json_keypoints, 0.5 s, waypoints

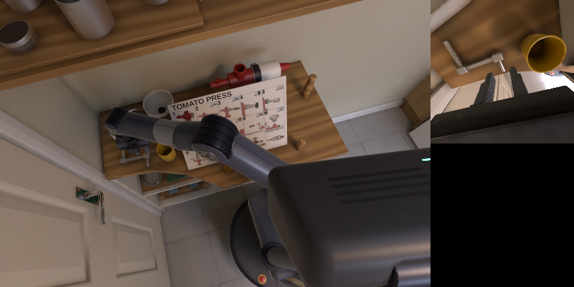R 420 520 98, -3 2 -100, -12 -99 -1, 30. Base. Camera -21 281 974, 41 -4 -91, -25 -97 -7
{"arm": {"points": [422.8, 517.9, 218.1, 422.5, 544.5, 98.5, 416.5, 495.2, 97.9]}, "base": [0.0, 0.0, 0.000]}

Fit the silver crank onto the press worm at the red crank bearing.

{"arm": {"points": [407.4, 527.8, 201.5, 408.7, 552.5, 81.5, 405.9, 502.9, 81.5]}, "base": [0.0, 0.5, 0.001]}
